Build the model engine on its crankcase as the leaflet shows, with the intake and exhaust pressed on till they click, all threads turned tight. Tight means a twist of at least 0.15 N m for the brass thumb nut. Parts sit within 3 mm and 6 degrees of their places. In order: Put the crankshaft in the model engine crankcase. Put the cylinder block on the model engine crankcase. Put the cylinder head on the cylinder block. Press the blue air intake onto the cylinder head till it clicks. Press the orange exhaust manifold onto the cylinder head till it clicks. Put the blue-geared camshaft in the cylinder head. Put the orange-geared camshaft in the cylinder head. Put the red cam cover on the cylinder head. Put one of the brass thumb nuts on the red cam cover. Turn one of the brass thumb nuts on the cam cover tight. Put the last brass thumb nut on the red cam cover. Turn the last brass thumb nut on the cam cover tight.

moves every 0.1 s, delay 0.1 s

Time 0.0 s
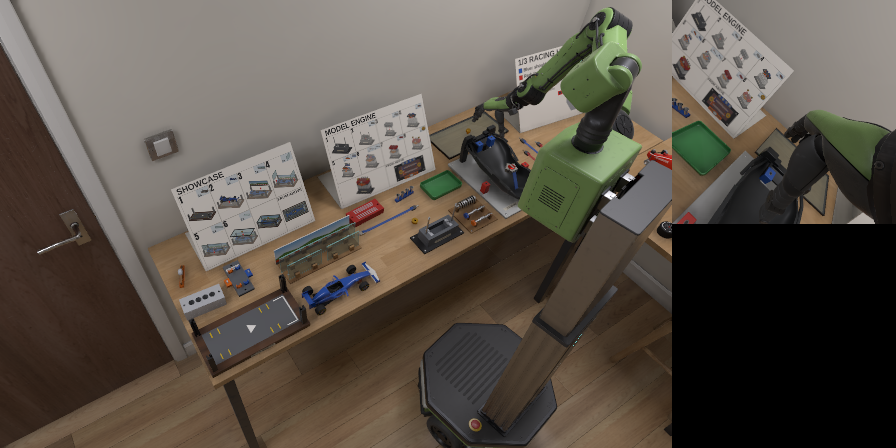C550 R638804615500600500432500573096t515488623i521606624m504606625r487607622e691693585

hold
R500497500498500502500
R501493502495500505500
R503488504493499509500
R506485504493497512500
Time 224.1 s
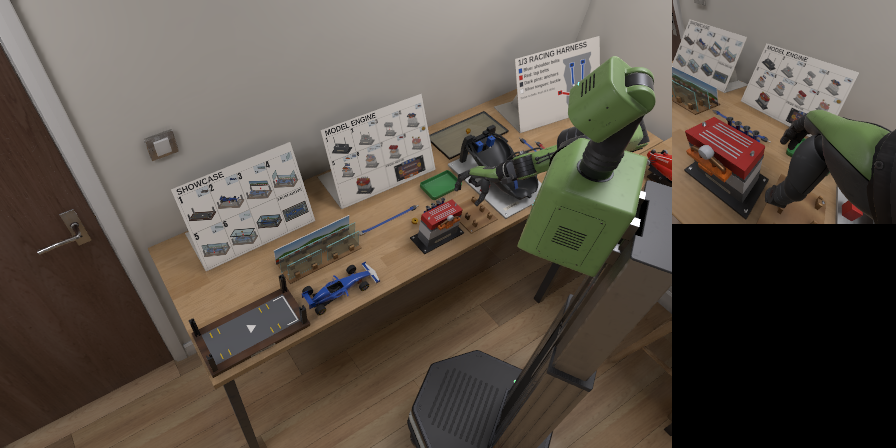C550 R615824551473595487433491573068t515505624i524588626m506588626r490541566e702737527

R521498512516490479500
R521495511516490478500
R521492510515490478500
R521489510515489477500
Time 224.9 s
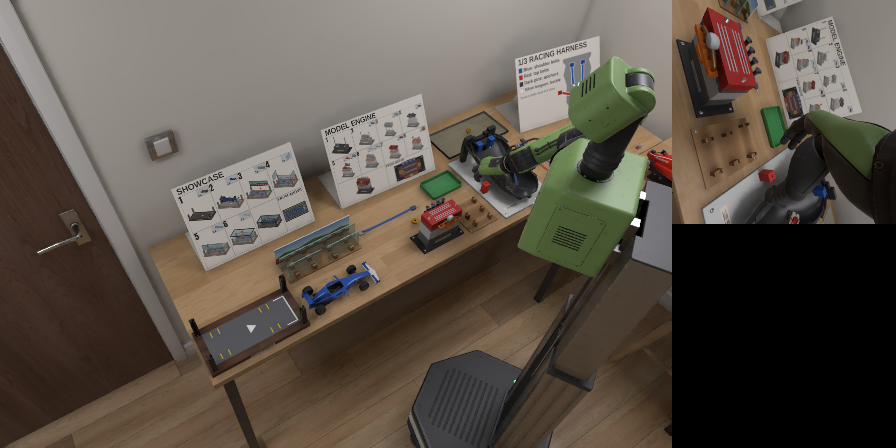C550 R635818563534588534413515548068t515505624i524588626m506588626r490541566e699725537

R518482506510491479500
R511488503506495487500
R504496501
hold
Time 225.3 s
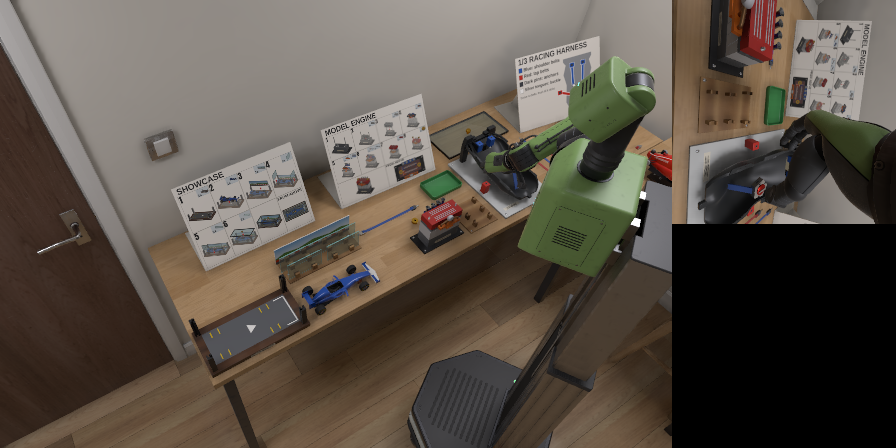C550 R642810566550570550414532540068t515505624i524588626m506588626r490541566e696721541

R500500500500500500500
R500500500 B501500501
B507500508
B519500522
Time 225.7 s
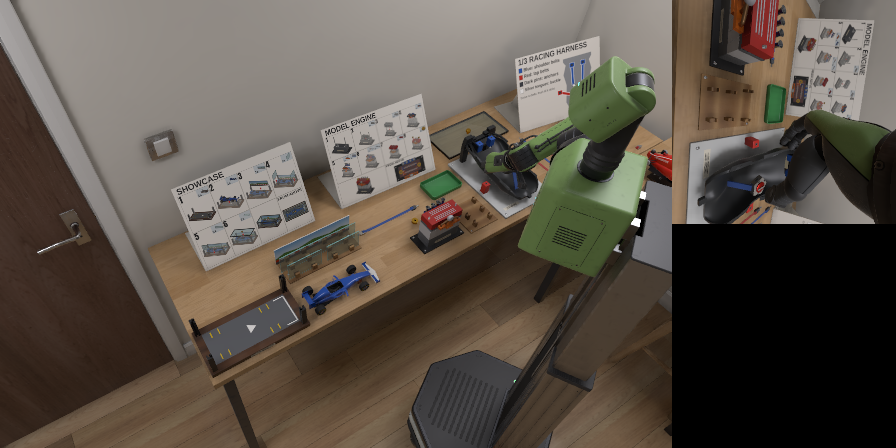C550 R643810567551569551415533540068t515505624i524588626m506588626r490541566e696721541

R497501500 B533501541
B545503559
R493501501 B554504569
R495500500 B560505573
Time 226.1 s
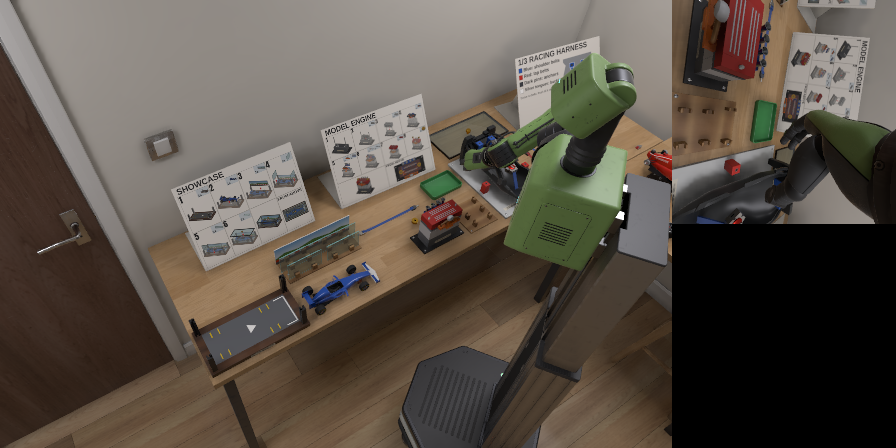C550 R619810571546569556411533532068t515505624i524588626m506588626r490541566e674722550

B561505574
B559505571
B554505564
B546504553
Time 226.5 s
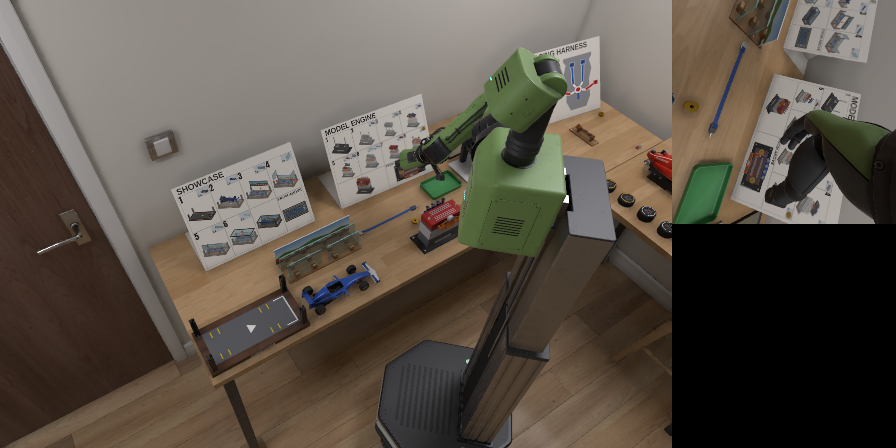C550 R564810573534569564407533513068t515505624i524588626m506588626r490541566e624722564

B534503538
B521502522
R505498500
hold
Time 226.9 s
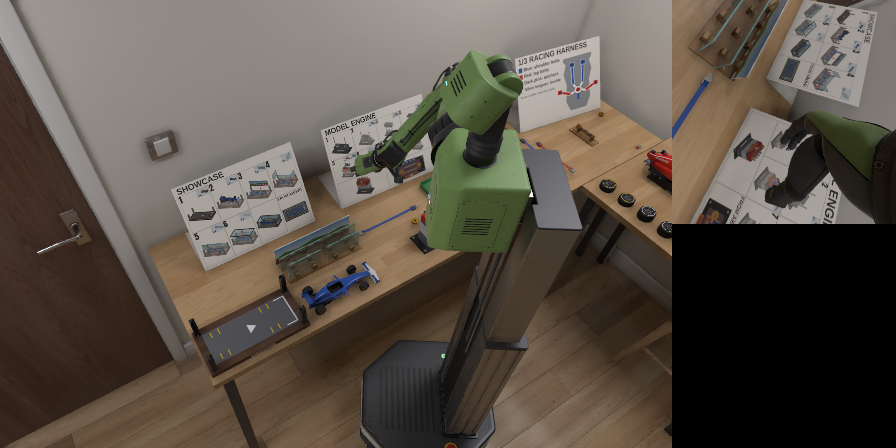C550 R531811569525569568406534501068t515505624i524588626m506588626r490541566e593723567

R504499501
hold
hold
hold
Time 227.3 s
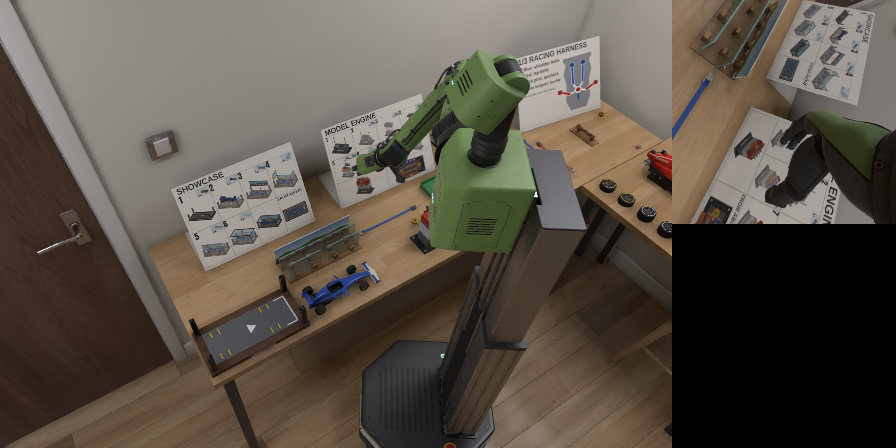C550 R534810569525569568406533501068t515505624i524588626m506588626r490541566e593721568

hold
hold
hold
hold
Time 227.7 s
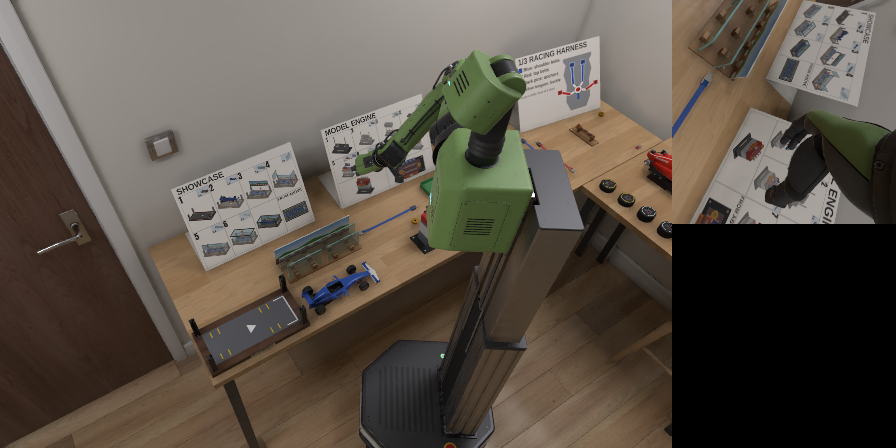C550 R533810569525569568406533501068t515505624i524588626m506588626r490541566e593721568

B500500500
Rt500497500i499504500m500492498
Rt500492500i496510500m499476488
Rt500486500i494514499m499459466
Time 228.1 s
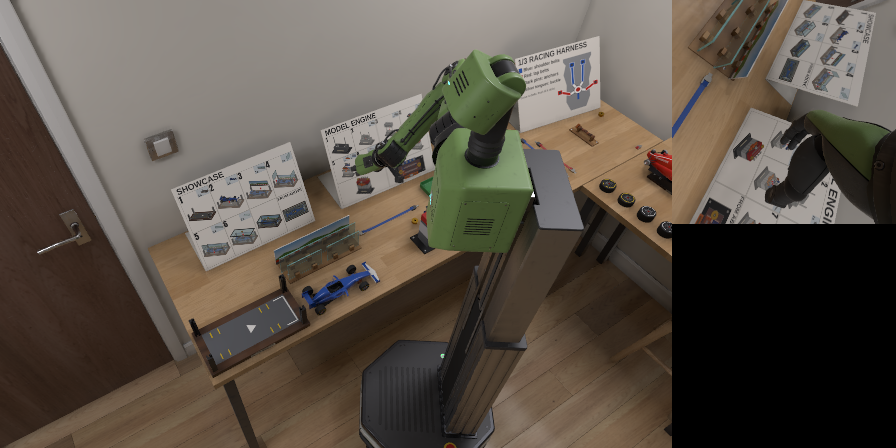C550 R533810569525569568406533501068t515505624i523589626m506586625r490541566e593721568

Rt500486499i493512498m500467458
Ri495507498m501482464
Rt500496499
Rm500499492
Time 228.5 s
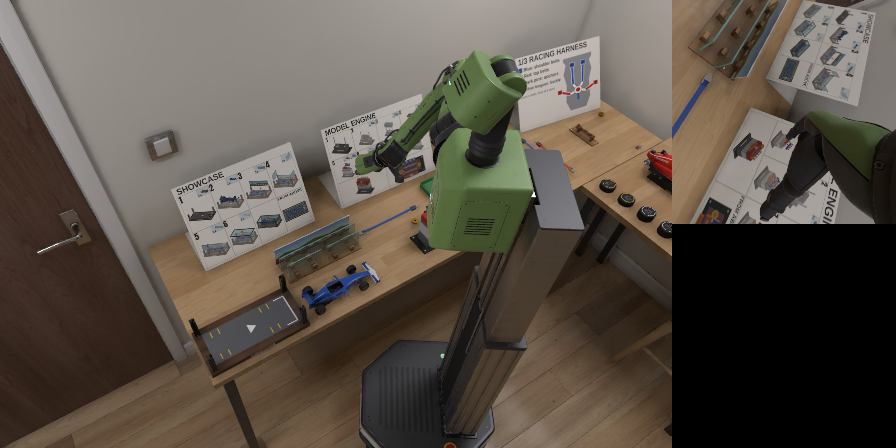C550 R533810569525569568406533501071t515489623i516604624m506545582r490541566e593721568

Rm500499497
R500501500
R500506500e500506500
R500513500e498512501
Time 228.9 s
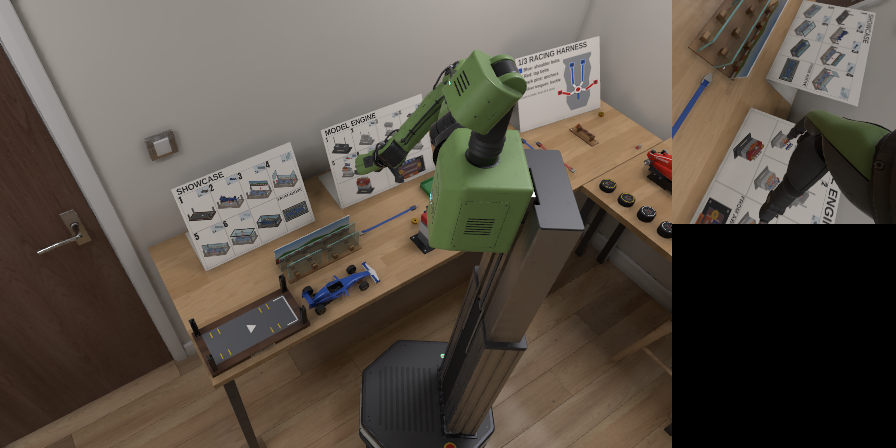C550 R533810569525569568406533501072t515488623i515605624m506543574r490541566e593722567

R500520500e502523499
R500524499e508531495
R500524499e507530495
R500520500e499520501
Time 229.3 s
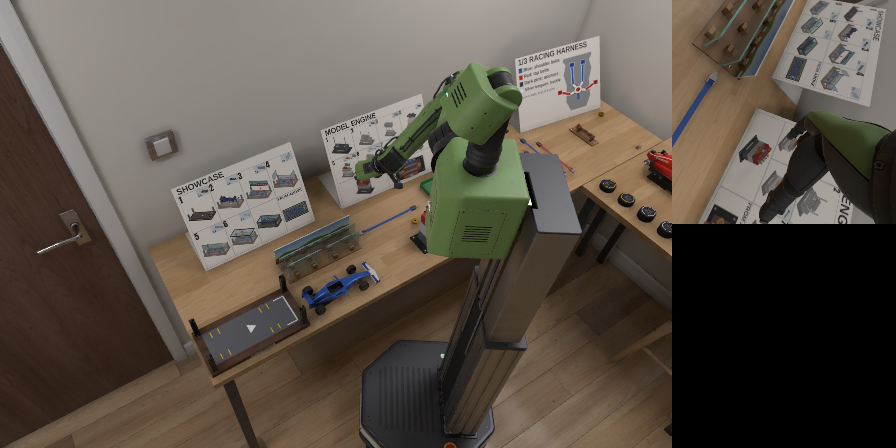C550 R533819569526569568406533501071t515488623i515605624m506543574r490541566e595731566

R500513500e489504507
hold
hold
hold
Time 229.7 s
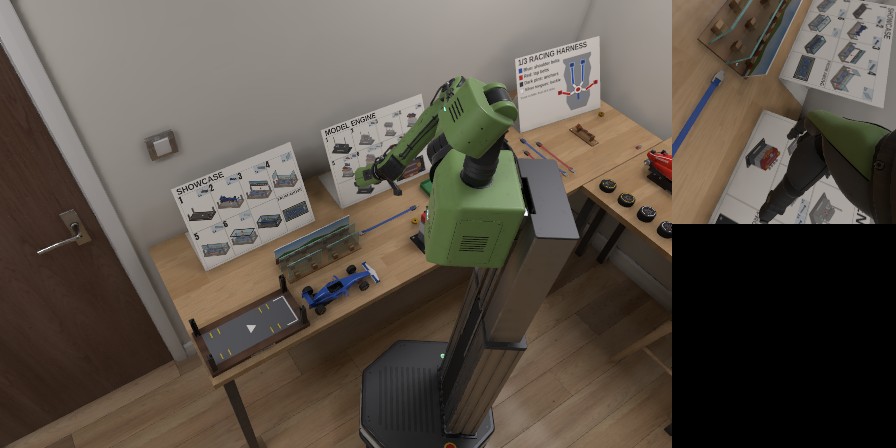C550 R533825569525569568406533501071t515488623i515605624m506543574r490541566e592736568

hold
hold
R507504498497510504500t500504501i500489502
R515508496494520508500t500511502i500482502
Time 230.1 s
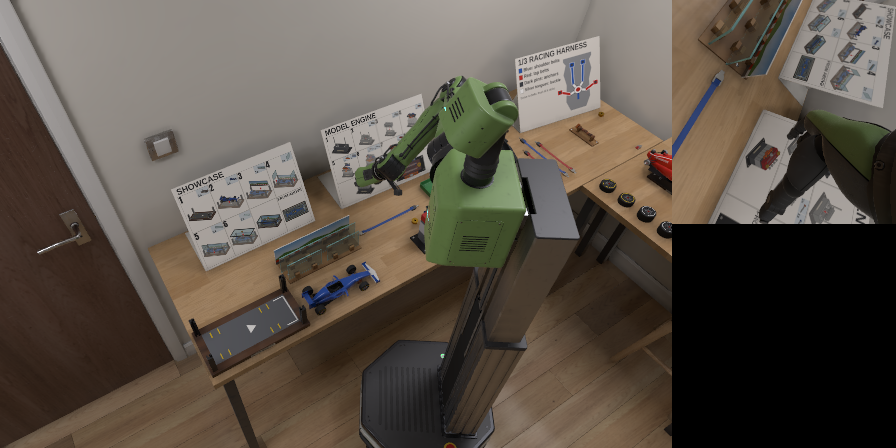C550 R533825569525569568406533501071t515488623i515605624m506543574r490541566e593736568

R519510495494524510500t500511501i500484501
R520510494494525510500t500512500i500489500
R519510494494526510500t500510500i500489500
R518510493495526511500t500511500i500489500
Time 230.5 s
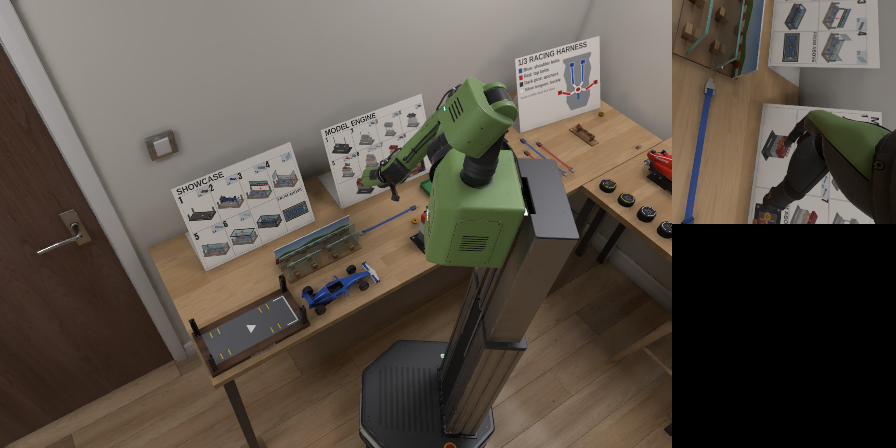C550 R541829567535579550407522531050t515500625i515587625m506543574r490541566e598740565

R518509493495527511500t500511500i500495500
R519509493496526511500t500510500i500497500
R519508492497526510500t500502500i500494500
R518508492497526510500t501512499i502482497m500500498r500500498
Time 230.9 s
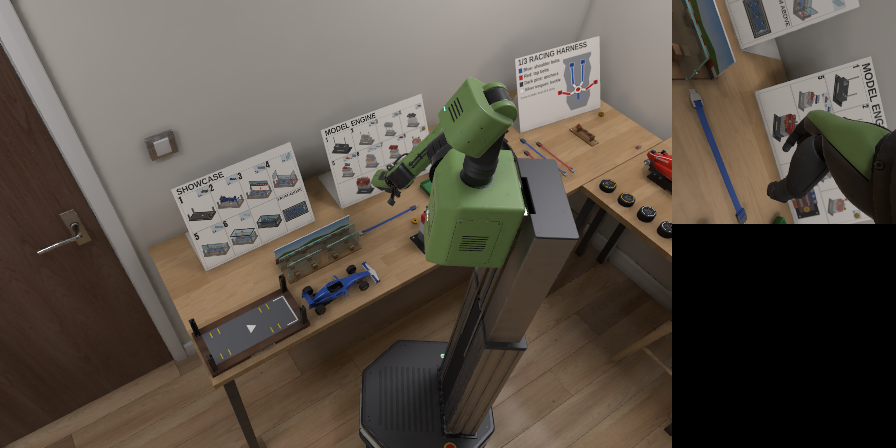C550 R549833563537588529424511564032t515513625i515578626m506543574r490541566e605744561

R517508492498527511500t500499500i500499500m500501500r500499500
R518508493499527511500t500502500i499506500m500500501
R518507492499527510500r500500501
R518507492500526510500
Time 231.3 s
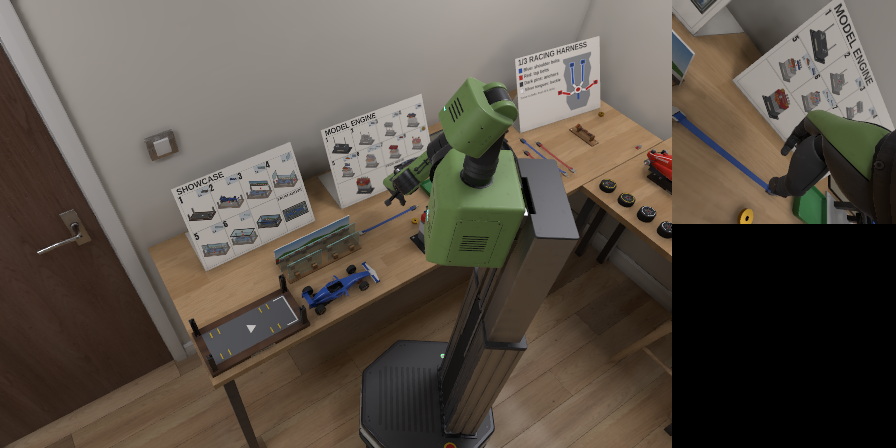C550 R557837559530595512454504589026t515517625i516572625m506544574r490540566e611749556

R518506491501527510500i500501500
R519506491501527510500
R519505491502526510500
R518505492503525509500
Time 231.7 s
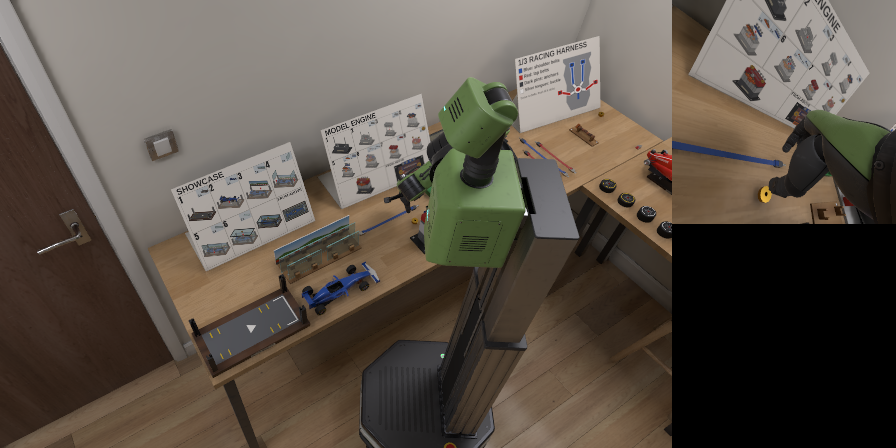C550 R564840555518598502493499600027t515518625i515577625m506543575r490540566e617753550

R515504492503522508500
R512503494502517506500
R507501496501509503500
hold
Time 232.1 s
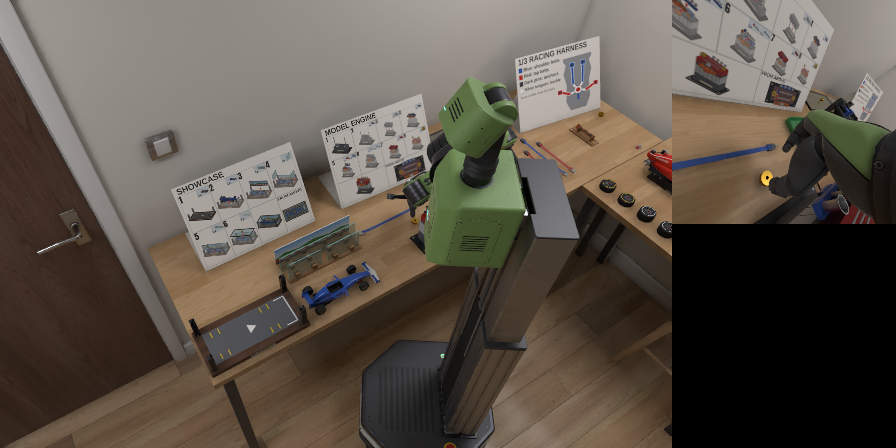C550 R571842552506600502526497596027t515518625i515577625m506543575r490540566e621756545

hold
hold
R500500500
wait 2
R501513501499501497500
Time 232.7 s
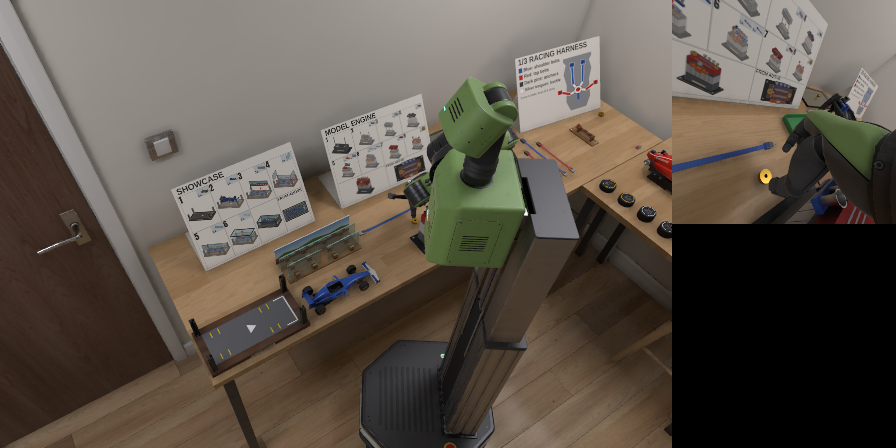C550 R571842551506600502528496596027t515518625i515577625m506543575r490540566e622756545

R502526501497502494500
R502529500496501494500
R501525499496500495500
R500519499497501496500
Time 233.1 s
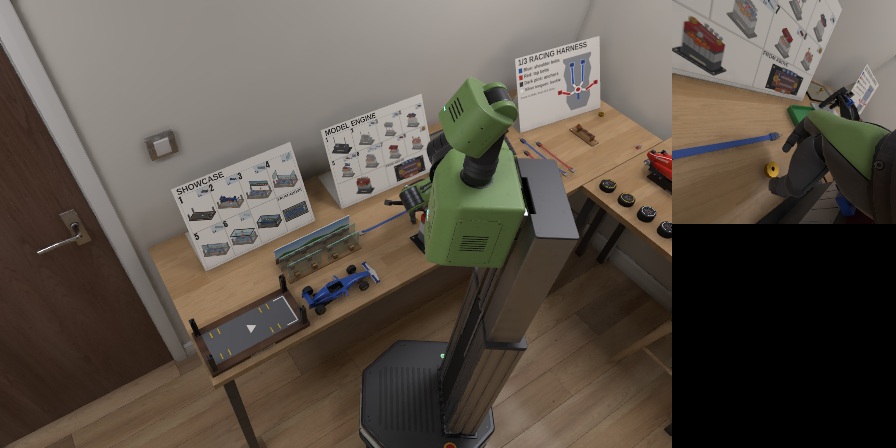C550 R573852552513599497530498595027t515518625i515577625m506543575r490540566e621764538

R499514500498501497500
R500507500
R500502500
R500500500
